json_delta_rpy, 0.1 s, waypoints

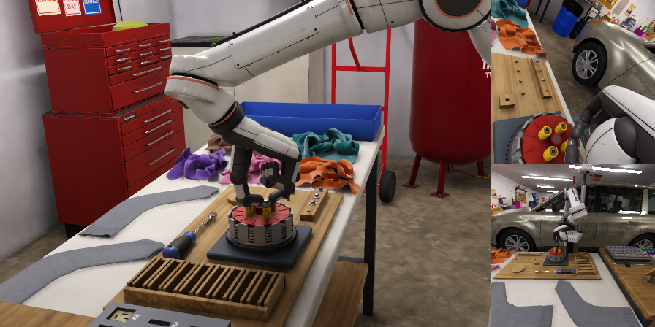R 601 158 109, 0 -1 -100, -46 -89 1, 3, tips 24 50 155, 25 84 156, 9 64 89, -14 61 79, -31 59 72. Base. Camera 11 933 506, 61 -74 -30, -78 -63 -4

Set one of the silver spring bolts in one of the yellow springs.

{"arm": {"position": {"x": -0.1, "y": 0.0, "z": -1.1}, "rotation": {"roll": 0.2, "pitch": 0.2, "yaw": 0.3}, "grip": 0.04, "thumb": {"thumb_x": 0.0, "thumb_y": -2.4, "thumb_z": 0.0}, "index": {"index_x": 0.0, "index_y": 0.8, "index_z": 0.2}, "middle": {"middle_x": 0.0, "middle_y": -1.0, "middle_z": 1.4}, "ring": {"ring_x": -0.6, "ring_y": 0.6, "ring_z": 0.2}, "little": {"little_x": 0.5, "little_y": 0.1, "little_z": 0.5}}, "base": {"forward": -0.2, "left": 0.9, "turn_left": 0.0}}
